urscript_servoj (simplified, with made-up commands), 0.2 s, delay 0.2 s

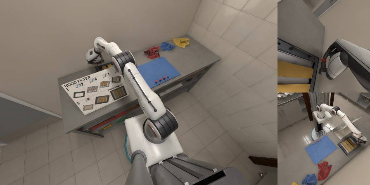R joints -16 63 48 -129 -48 98, 858 325 945, 36 -6 -93, 17 99 0, 4, tips 24 49 154, 26 83 156, 9 64 89, -15 61 80, -31 60 72. Torso joints 591. Base. Camera 6 137 1640, 47 -15 -87, -31 -95 0
servoj([-0.2848, 1.0980, 0.8349, -2.2457, -0.8323, 1.7073])
rq_move(248)
set_thumb([0.024, 0.049, 0.154])
set_index([0.026, 0.083, 0.156])
set_middle([0.009, 0.064, 0.089])
set_ring([-0.015, 0.061, 0.080])
set_little([-0.031, 0.060, 0.072])
set_torso([0.591])
set_base([0.000, 0.000, 0.0000])

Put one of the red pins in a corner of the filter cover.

servoj([-0.2976, 1.1413, 0.7926, -2.2550, -0.8233, 1.7184])
rq_move(255)
set_thumb([0.027, 0.063, 0.147])
set_index([0.028, 0.069, 0.149])
set_ring([-0.015, 0.061, 0.079])
